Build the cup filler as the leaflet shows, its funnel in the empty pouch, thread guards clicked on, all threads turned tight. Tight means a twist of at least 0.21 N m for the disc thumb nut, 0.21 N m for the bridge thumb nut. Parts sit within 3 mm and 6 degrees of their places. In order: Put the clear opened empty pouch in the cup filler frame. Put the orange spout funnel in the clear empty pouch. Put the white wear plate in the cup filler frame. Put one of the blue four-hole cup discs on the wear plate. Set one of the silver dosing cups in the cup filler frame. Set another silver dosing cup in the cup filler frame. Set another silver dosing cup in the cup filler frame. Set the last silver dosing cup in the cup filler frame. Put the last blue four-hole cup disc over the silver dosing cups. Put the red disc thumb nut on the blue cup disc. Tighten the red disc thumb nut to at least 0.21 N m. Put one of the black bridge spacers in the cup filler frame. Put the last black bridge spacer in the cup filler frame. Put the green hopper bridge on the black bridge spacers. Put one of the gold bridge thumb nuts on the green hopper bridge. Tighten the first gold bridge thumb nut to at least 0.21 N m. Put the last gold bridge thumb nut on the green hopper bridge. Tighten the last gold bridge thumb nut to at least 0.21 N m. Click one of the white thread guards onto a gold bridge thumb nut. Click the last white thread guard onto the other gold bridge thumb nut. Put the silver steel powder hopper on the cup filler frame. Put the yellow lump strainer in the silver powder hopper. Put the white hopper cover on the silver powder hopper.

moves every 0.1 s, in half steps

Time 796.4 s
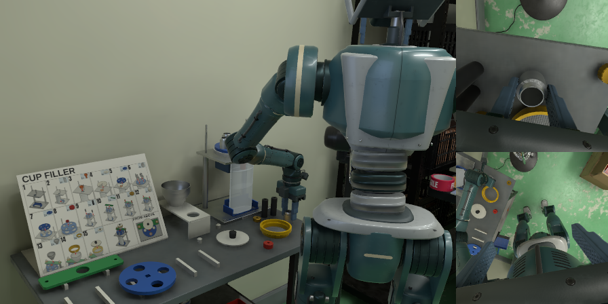C516 R613512587500600501598501481110e681474558 L559673633499600500557500418040e512592581

hold
hold
hold
L500482500
L498460501
L493442508500494500500
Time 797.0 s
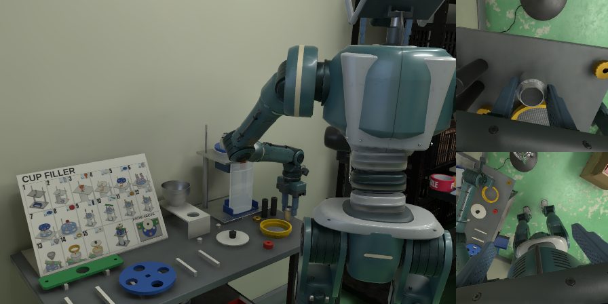C516 R613512587500600501598501481110e681474558 L559667634499600500557500418039e510591582

L488428516500486500500
L481408524500476500500
L476394527500468500500
L467384528500462500500
L463384528498458501500
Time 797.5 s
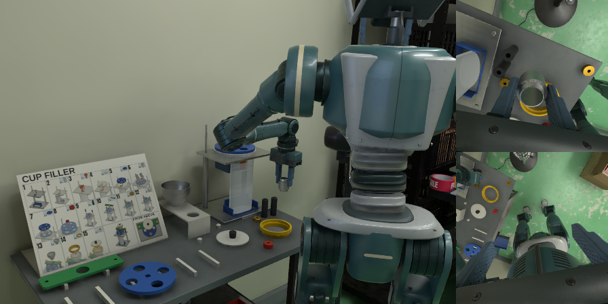C516 R613512587500600500598501481110e681474558 L553639640500600500578500437039e503584584

L458388528497458499500
L454388528500456500500
L444392527500456500500
L439398525500460500500e471450514
L427406525500464500500e459434509
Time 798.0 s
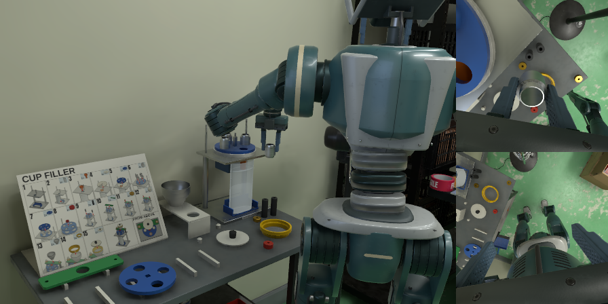C516 R613512587500600500598501481110e681474558 L538610648500600500596500472039e496573588

L415414525500466500500e455430502
L413434524500474500500e466448496
L418452521500480500500e475464493
L437470519500488500500
L459482516500494500500
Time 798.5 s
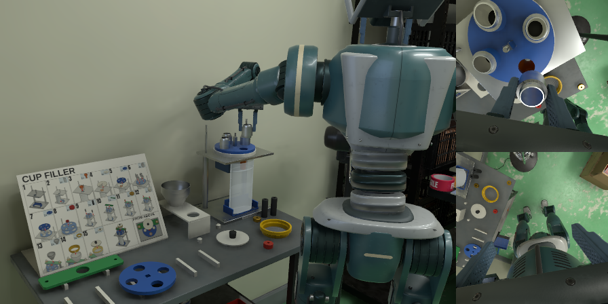C516 R613512587500600501598501481110e681474558 L518596653501600500600499492039e488560587

L480492509
L492498502
hold
L500500500
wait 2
L501512502
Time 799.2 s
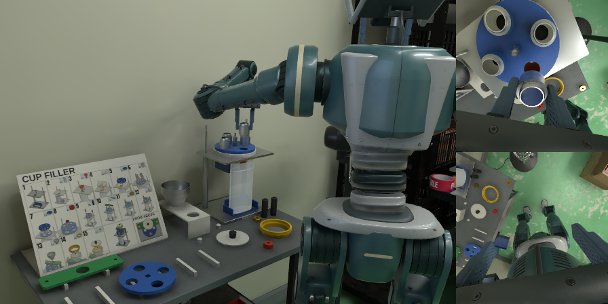C516 R613512587500600501598501481110e681474558 L516595654501600500600499492039e487559587

L501526502
L501542502498500501500
L500550500
L502546499
L500534500
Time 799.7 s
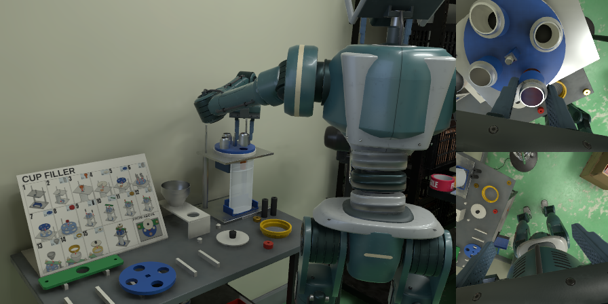C516 R613512587500600501598501481110e681474558 L516606654500600499600500492039e488563586

L500526500
L501520502
L500512500
hold
hold
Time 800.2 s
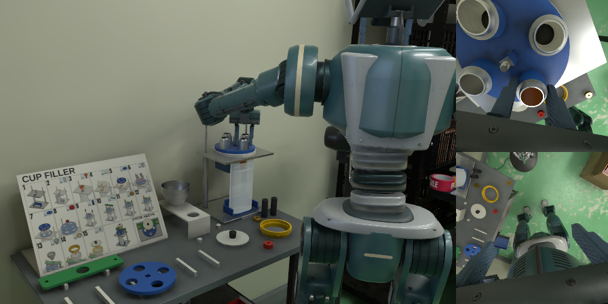C516 R613512586500600501598501481110e681474558 L516610654500600499600500492039e488564586

L500502500500500500512
hold
hold
hold
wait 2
L500480500
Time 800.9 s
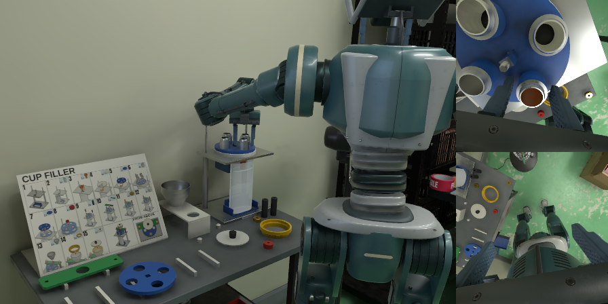C516 R613512587500600501598501481110e681474558 L516610654500600499600500492051e488564586

L502460499
L503454489
L508460473500500500539
L511488446
L513520421
